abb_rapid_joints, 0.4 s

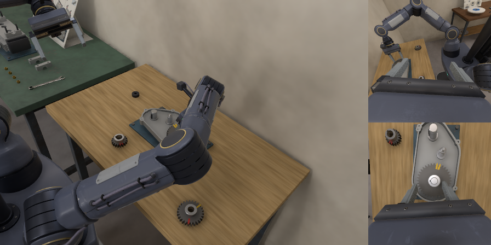R joints 22 50 48 74 -34 73 -71, 557 -124 112, -4 36 -93, 99 12 1, 64. L joints -18 -3 -27 96 38 102 64, 321 171 371, -15 -87 -47, -95 26 -18, 110. Torso joints 505. Base. Camera 14 -620 814, 54 50 -68, 71 -70 6
T_ROB_R: MoveAbsJ [21.7,49.7,47.5,74.3,-34.2,72.6,-70.5], vmax, fine, tool0;
T_ROB_R: g_MoveTo 63.7;
T_ROB_L: MoveAbsJ [-17.9,-3.0,-27.4,95.9,38.0,102.0,64.2], vmax, fine, tool0;
T_ROB_L: g_MoveTo 110.0;
Set_torso [505.5];
Set_base [0.0,0.0,0.0];

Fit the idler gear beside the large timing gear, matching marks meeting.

T_ROB_R: MoveAbsJ [37.5,30.6,46.6,97.0,-28.4,57.0,-52.8], vmax, fine, tool0;
T_ROB_L: MoveAbsJ [-17.9,-2.9,-27.4,95.8,38.0,102.0,64.2], vmax, fine, tool0;
Set_base [-0.1,0.0,0.0];
